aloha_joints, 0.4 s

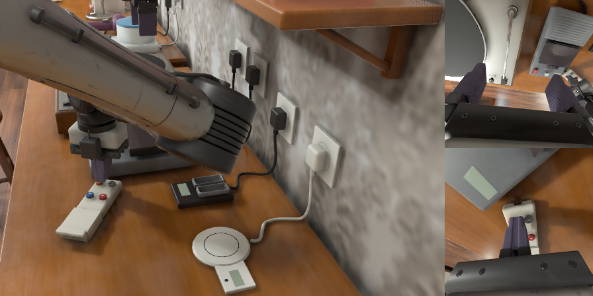R joints 56 -5 -110 101 53 -83 54, 227 131 50, 0 0 -100, 88 -48 0, 0. L joints 17 74 -18 126 77 -98 40, 367 407 266, 0 0 -100, 0 -100 0, 94. Torso joints 381. Camera 194 -619 519, 31 82 -49, 94 -33 4
[0.288, 1.294, -0.318, 2.204, 1.345, -1.710, 0.701, 1.00, 0.977, -0.096, -1.926, 1.765, 0.931, -1.447, 0.943, 0.00, 0.381]

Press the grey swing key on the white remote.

[0.289, 1.294, -0.319, 2.204, 1.344, -1.711, 0.701, 1.00, 0.985, -0.075, -1.944, 1.734, 0.932, -1.400, 0.910, 0.00, 0.381]
